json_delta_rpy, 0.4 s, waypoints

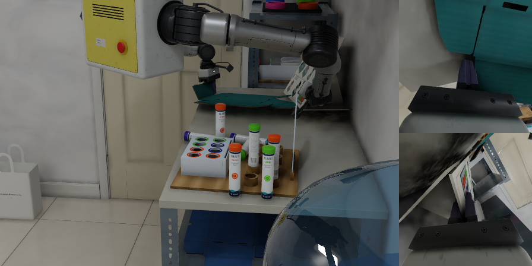R 619 -262 966, 68 69 -23, -54 69 49, 5. L 596 221 885, 3 -16 -99, -98 -20 0, 0. Base. Camera -1097 -1389 1528, 67 66 -34, 70 -71 0

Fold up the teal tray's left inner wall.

{"right": {"position": {"x": 4.3, "y": -4.1, "z": 0.7}, "rotation": {"roll": -1.1, "pitch": -0.1, "yaw": -2.0}, "grip": 0.00}, "left": {"position": {"x": -9.6, "y": -1.3, "z": 0.8}, "rotation": {"roll": -0.2, "pitch": -0.5, "yaw": 1.3}}}
